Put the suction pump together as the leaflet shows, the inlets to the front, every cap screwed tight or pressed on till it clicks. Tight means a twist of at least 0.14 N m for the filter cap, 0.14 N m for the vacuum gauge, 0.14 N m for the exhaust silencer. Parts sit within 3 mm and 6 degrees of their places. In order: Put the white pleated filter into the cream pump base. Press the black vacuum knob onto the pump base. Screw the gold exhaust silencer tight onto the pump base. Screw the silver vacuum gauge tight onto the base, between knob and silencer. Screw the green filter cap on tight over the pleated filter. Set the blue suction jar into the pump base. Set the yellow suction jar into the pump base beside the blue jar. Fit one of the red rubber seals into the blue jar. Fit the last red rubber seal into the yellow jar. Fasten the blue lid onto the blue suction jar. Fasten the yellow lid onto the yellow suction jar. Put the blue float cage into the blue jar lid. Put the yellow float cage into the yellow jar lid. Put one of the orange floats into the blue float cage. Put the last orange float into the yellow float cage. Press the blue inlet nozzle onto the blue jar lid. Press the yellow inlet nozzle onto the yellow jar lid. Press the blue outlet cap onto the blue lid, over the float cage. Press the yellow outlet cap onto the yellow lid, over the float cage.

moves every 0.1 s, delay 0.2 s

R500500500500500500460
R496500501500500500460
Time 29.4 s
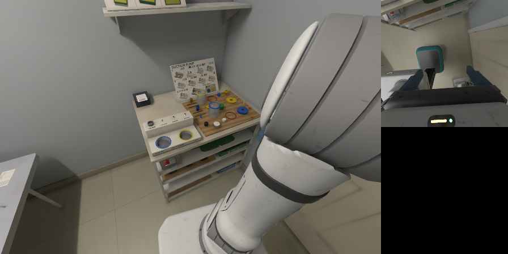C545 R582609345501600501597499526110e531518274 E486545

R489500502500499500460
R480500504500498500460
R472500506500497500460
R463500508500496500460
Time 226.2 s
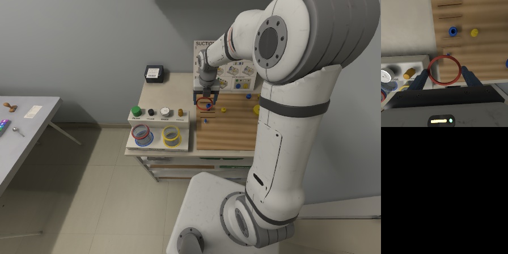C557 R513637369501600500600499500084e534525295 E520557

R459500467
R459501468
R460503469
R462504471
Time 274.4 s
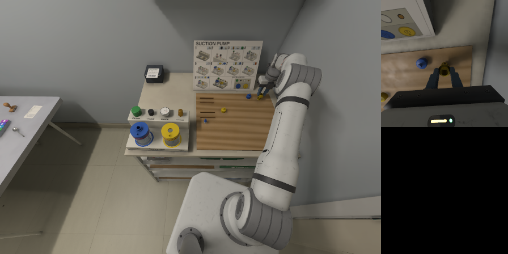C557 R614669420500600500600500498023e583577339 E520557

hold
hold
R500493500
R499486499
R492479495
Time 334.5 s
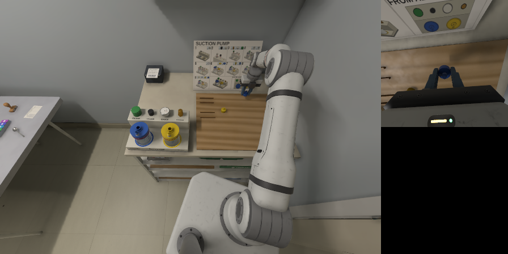C557 R585666417500600501600500498030e567564337 E520557

R454483476
R453483475
R453483476
R453483476
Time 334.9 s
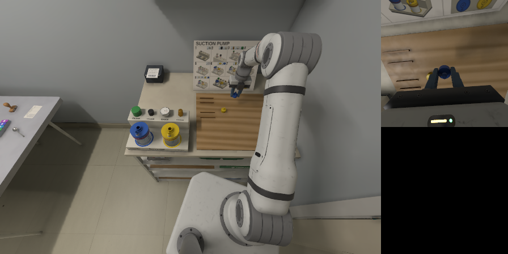C557 R564659407500600501600500498030e556550329 E520557

R454484476
R454484476
R453484476
R453484476
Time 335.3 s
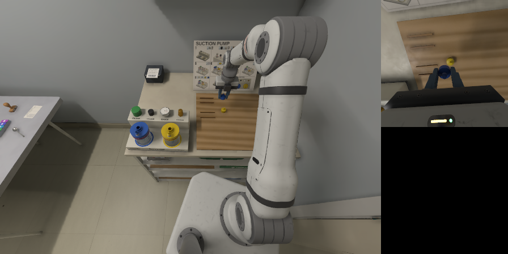C557 R541651394500600501600500498030e544538317 E520557

R453485475499499500500
R454485475
R453485476500500500500
R453485476
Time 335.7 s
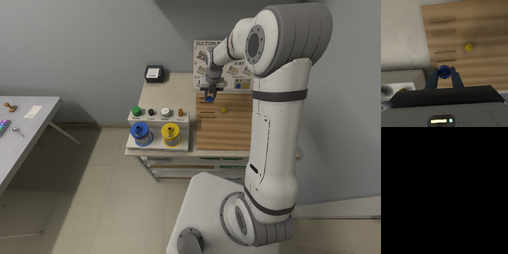C557 R521644383500600500600500499030e535532308 E520557

R453486476
R453489476
R452490476
R452491475
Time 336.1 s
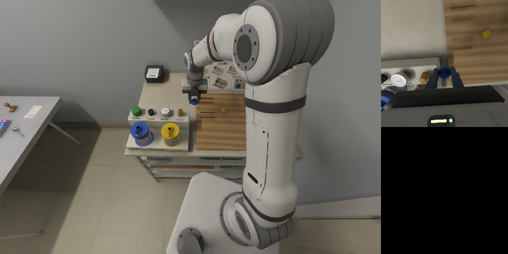C557 R500638373501600501600499499030e528528300 E520557

R452492475
R452493475
R451495476
R451497475
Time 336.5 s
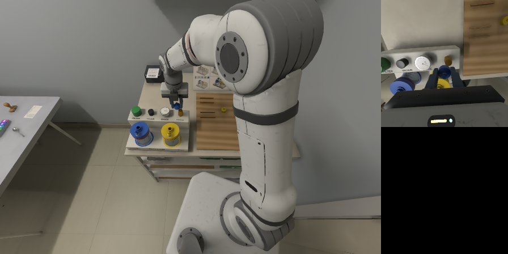C557 R479634361500600500600500499030e520527294 E520557

R451498475
R453499475
R454499477
R460500480
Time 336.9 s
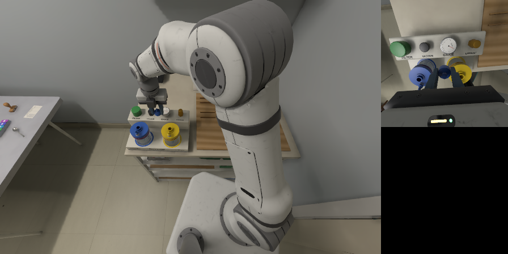C557 R460633352500600500600500499030e514529291 E520557

R468500483
R477500488
R485500493500500500500
R493500496
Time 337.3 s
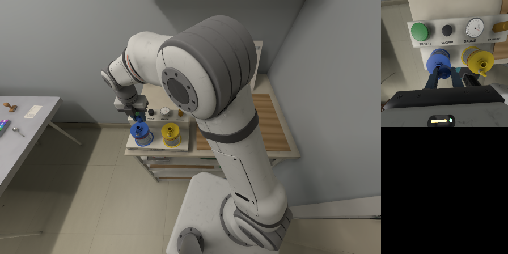C557 R443633342500600500600500499030e505532289 E520557

R498500499
hold
hold
hold
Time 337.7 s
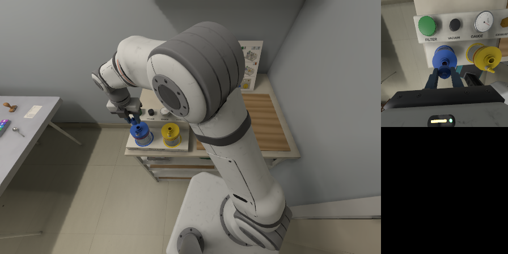C557 R439633340500600500600500499030e503533288 E520557

R501505500
R501511500
R500515500
R500517500
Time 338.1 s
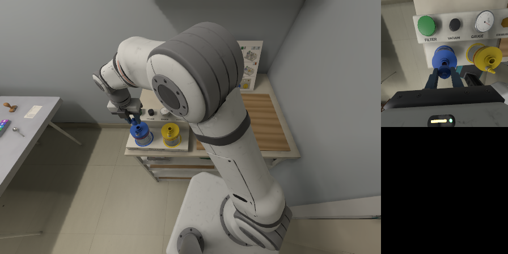C557 R439635340500600500600500499030e502533289 E520557

R501517500
R501515500
R500511500
R500508500
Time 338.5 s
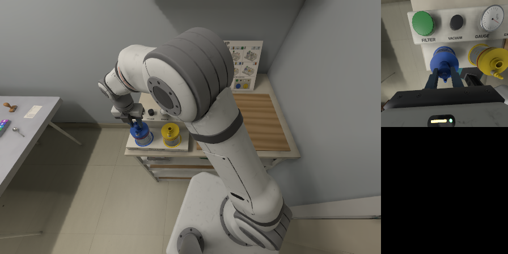C557 R439642340500600500600500499030e501535291 E520557

R500505500
hold
hold
hold
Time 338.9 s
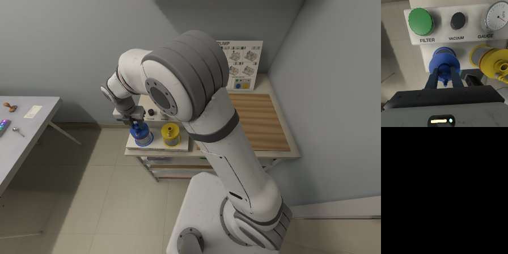C557 R439645340500600500600500499030e499536291 E520557

R500502500
R500504500
R500505500
R500504500
R501505500
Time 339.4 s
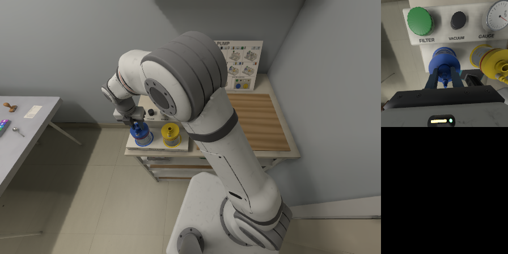C557 R439646340500600500600500499030e499537292 E520557

R501507500
hold
hold
R501504500
R501502500500500500515
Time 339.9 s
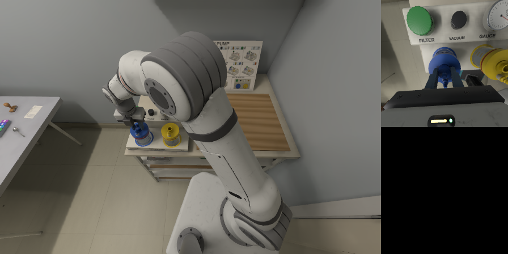C557 R439647341500600500600500499030e499537292 E520557

R501501500
hold
hold
hold
hold
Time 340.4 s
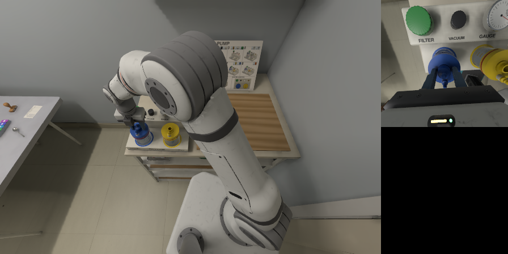C557 R439647340500600500600500499045e499536292 E520557

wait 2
R500493500
R500485500
R500476500
R502471501
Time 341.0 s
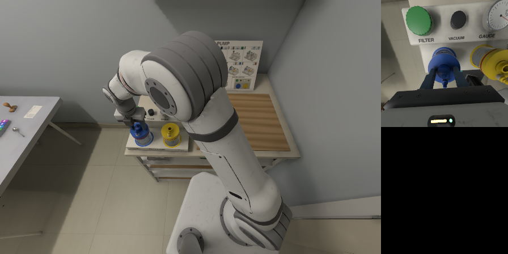C557 R439645340500600500600500499045e500535291 E520557

R516476508
R532485515
R542493520
R546497521
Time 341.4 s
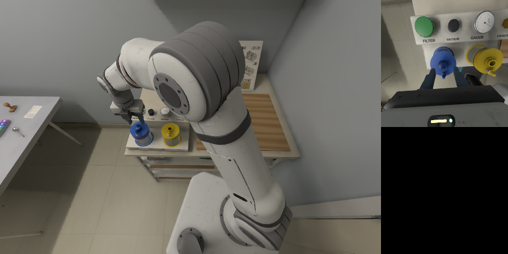C557 R442635342500600500600500499045e505532289 E520557

R548499521
R548499522
R548500522
R547500522
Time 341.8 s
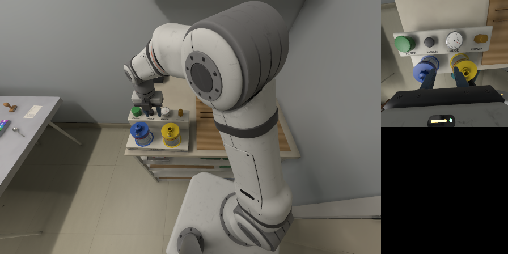C557 R464633352499600500600501499045e517527291 E520557

R548500522
R548500522
R547502522
R547504522
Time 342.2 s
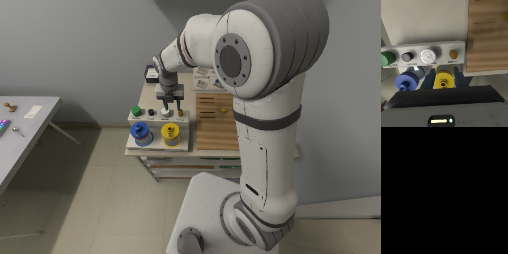C557 R485633362499600500600501499045e526526294 E520557

R547507522
R547510521500501499500
R546514521
R545517521500500500500
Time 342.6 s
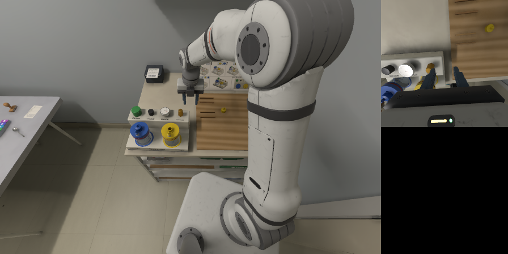C557 R503635371500600500600500499045e531527298 E520557

R544520521
R542523520
R541526519
R540528518
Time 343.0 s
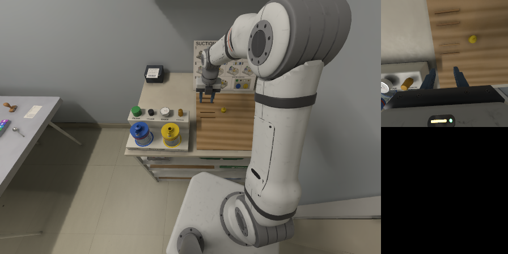C557 R523642380499600500600501498045e538530306 E520557

R537529517
R534530515
R528527513
R523522511
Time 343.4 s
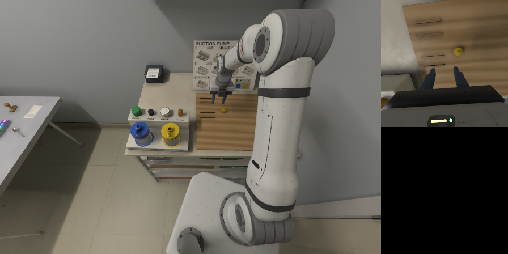C557 R542656389500600500600500498045e546540319 E520557

R517515508
R511510504
R505505502500501500500
hold
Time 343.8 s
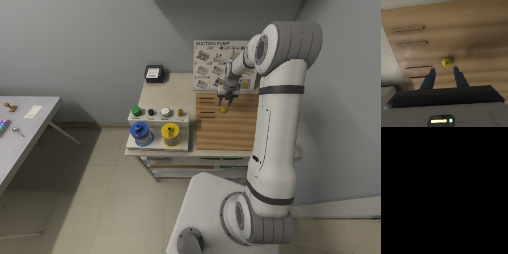C557 R551664394500600500600500498045e550544324 E520557

R500499500
hold
hold
hold
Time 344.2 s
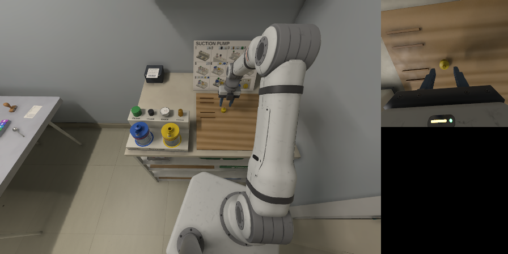C557 R552666394500600500600500497045e551545325 E520557

R500505500
R500511500
R499517500
R499519500
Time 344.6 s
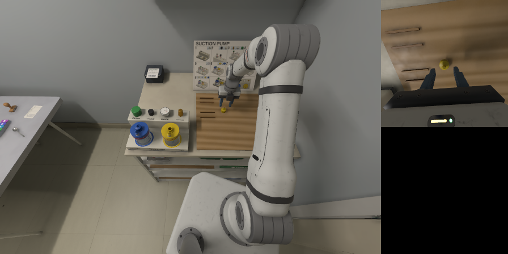C557 R552667394500600500600500497045e551546326 E520557

R500518499
R500515500
R500512499
R500508500
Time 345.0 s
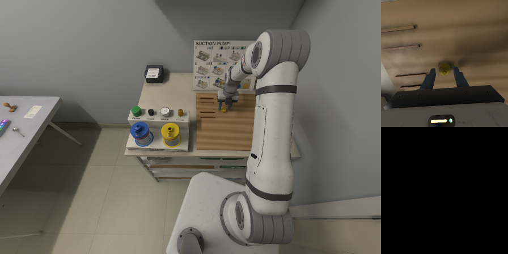C557 R552676394500600500600500497045e550551330 E520557

R500505500
hold
hold
R500499499500500500460
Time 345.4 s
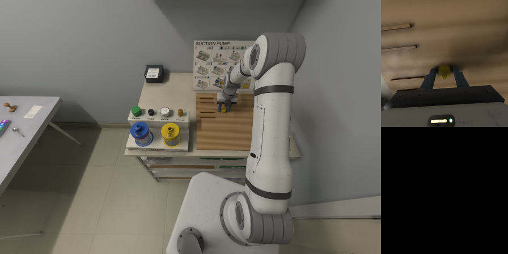C557 R552678394500600500600500497045e551552331 E520557

R500499499500500500460
R500499500500500500460
R500500500500500500460
R500500500500500500466
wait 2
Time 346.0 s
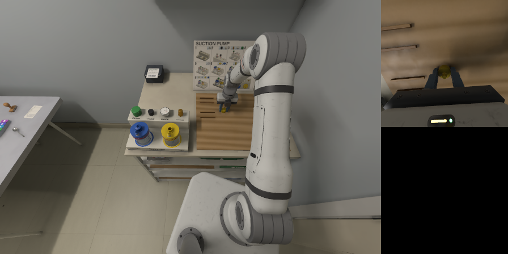C557 R552678394500600500600500497030e551552331 E520557

hold
R500494500
R499487499
R495479496
R489474492
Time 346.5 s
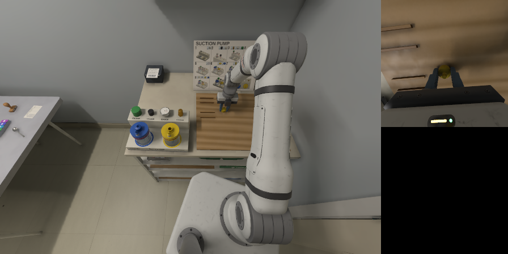C557 R552675394500600500600500497030e550550329 E520557

R479473485
R470474479
R465474476
R464475474
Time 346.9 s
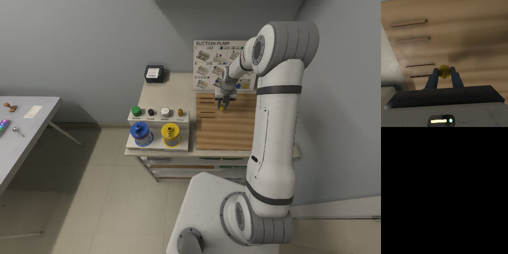C557 R545666389500600500600500497030e548544324 E520557

R464477473
R463478473
R461480473
R461481473
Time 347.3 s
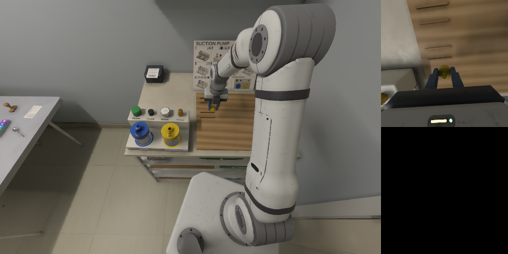C557 R529655378500600500600500497030e540534312 E520557

R461482472500501500500
R461483472
R461484472
R461485472
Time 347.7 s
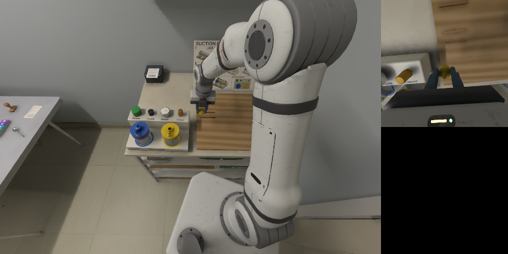C557 R510646364500600501600500496030e533526298 E520557

R461485472
R461484472
R462485473
R464486475499500500500
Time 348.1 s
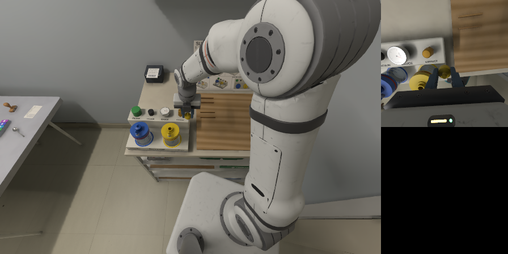C557 R493639351500600501600500496030e528523288 E520557

R469488479
R475490483
R482493488
R488495492
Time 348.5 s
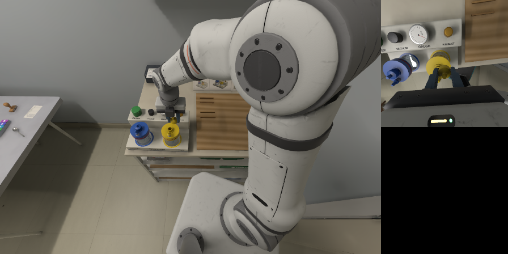C557 R479634342500600500600500496030e525521282 E520557

R494498496
hold
hold
hold
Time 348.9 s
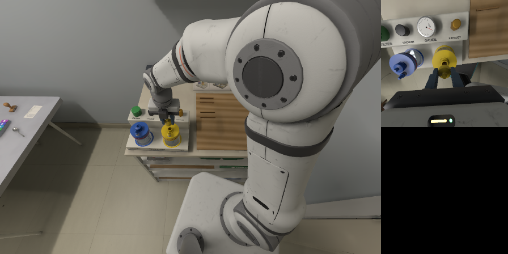C557 R476633339500600500600500496030e525521281 E520557

hold
R500505500
R500511500
R500516500
R501517500
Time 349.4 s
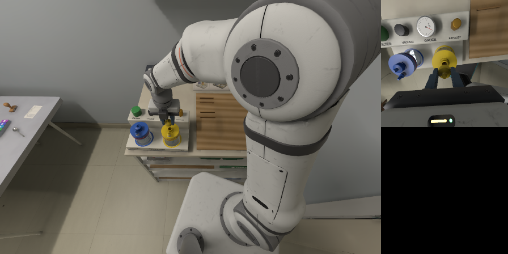C557 R476635339500600500600500496030e524522282 E520557

R501516500
R500515499
R500512499
R500508500
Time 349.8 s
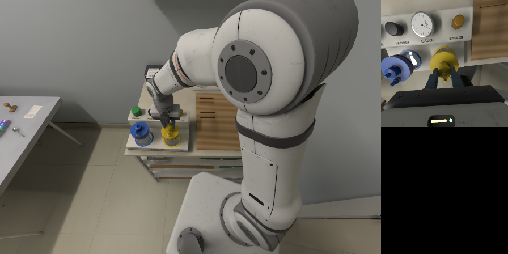C557 R476642339500600500600500496030e522523285 E520557

R500504500
hold
hold
hold
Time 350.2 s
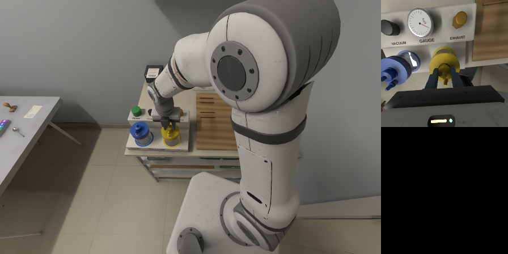C557 R476645339500600500600500496030e520524286 E520557

R500502500
R500504500
R500505500
R500505500
R501505500
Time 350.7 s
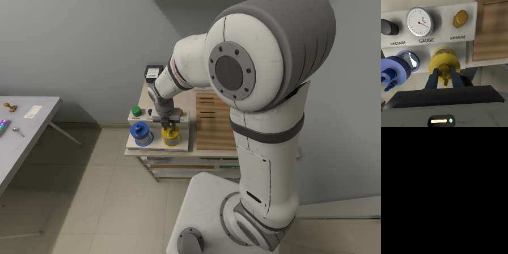C557 R476646339500600500600500496030e520524287 E520557

R501507500
hold
hold
R500504500
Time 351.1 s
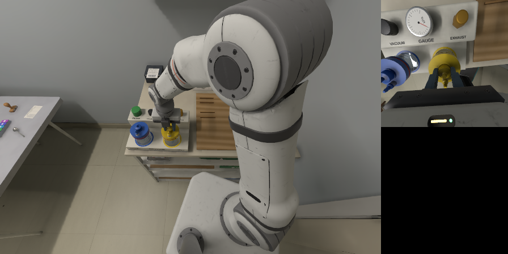C557 R476646339500600500600500496030e519525288 E520557

R500501500500500500515
hold
hold
hold
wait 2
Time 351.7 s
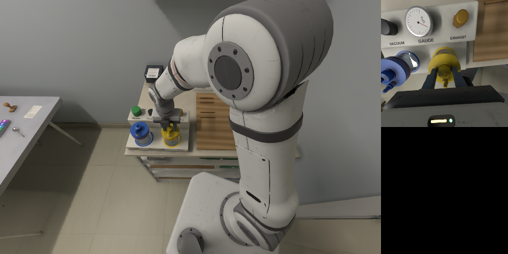C557 R476647339500600500600500496045e520525287 E520557

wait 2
R500492500
R501484500500500500535
R502474500
R505467500
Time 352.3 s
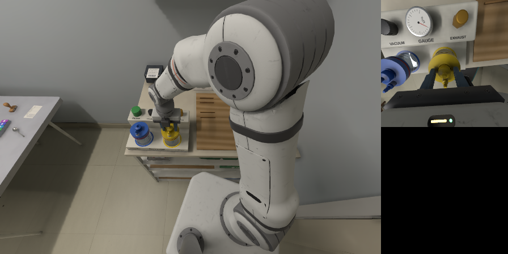C557 R476645339500600500600500496045e520524286 E520557

R516463503
R530462505
R539465506
R541470506
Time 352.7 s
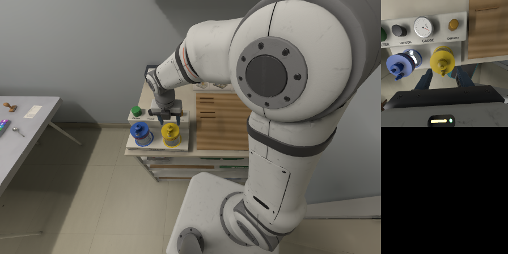C557 R480632340500600500600500496066e527520280 E520557

R537476506
R531481505
R523486504
R515491502
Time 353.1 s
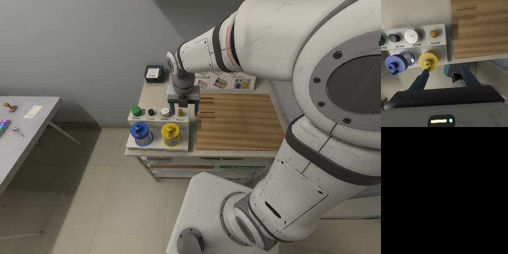C557 R498617343499600500600501496080e539516270 E520557

R507496501
hold
hold
hold
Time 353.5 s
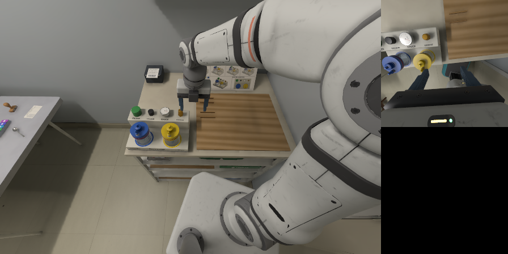C557 R504614343500600500600500496080e541515269 E520557

hold
hold
hold
hold
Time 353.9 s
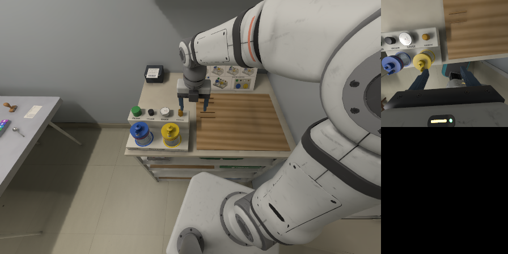C557 R504614344500600500600500496080e541515269 E520557

hold
hold
hold
hold
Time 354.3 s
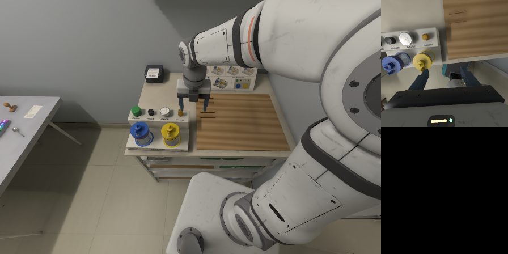C557 R504614344500600500600500496080e541515269 E520557

done
